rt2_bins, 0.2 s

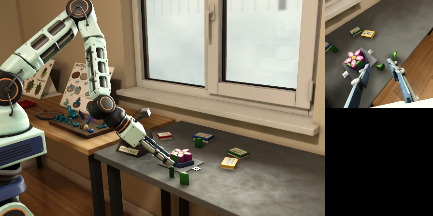R 381 -377 875, 57 -42 -70, -60 -80 0, 54. Base. Camera -398 -1093 1343, 71 66 -27, 67 -74 -4

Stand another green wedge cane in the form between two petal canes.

0 135 122 121 128 128 128 155 128 128 128
